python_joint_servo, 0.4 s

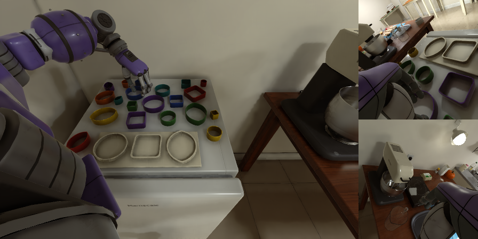R joints 149 45 -59 96 -94 115 -131, 468 -201 426, 0 0 -100, 100 0 0, 96, tips 15 -12 123, 21 106 124, 4 106 125, -13 107 122. L joints 130 100 -97 82 125 -87 -84, 347 522 85, 0 -1 -100, -42 91 -1, 30, tips 15 -24 125, 23 -69 125, 6 -69 125, -10 -40 66. Torso joints 369. Base. Head 50 45. Camera 157 62 401, 46 54 -70, 76 -65 0
right.servo_j([2.597, 0.779, -1.028, 1.678, -1.644, 2.009, -2.289])
right.gripper.move(0.096)
right.move_thumb(0.015, -0.012, 0.123)
right.move_index(0.021, 0.106, 0.124)
right.move_middle(0.004, 0.106, 0.125)
right.move_ring(-0.013, 0.107, 0.122)
left.servo_j([2.261, 1.746, -1.697, 1.423, 2.188, -1.516, -1.465])
left.gripper.move(0.030)
left.move_thumb(0.015, -0.024, 0.125)
left.move_index(0.023, -0.069, 0.125)
left.move_middle(0.006, -0.069, 0.125)
left.move_ring(-0.010, -0.040, 0.066)
torso.move(0.369)
base.move(0.000, 0.000, 0.000)
head.move(0.868, 0.781)

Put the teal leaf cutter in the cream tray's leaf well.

right.servo_j([2.597, 0.779, -1.029, 1.677, -1.644, 2.009, -2.290])
left.servo_j([2.199, 1.656, -1.735, 1.056, 2.202, -1.751, -1.937])
left.gripper.move(0.029)
left.move_thumb(0.015, -0.025, 0.124)
head.move(0.866, 0.780)
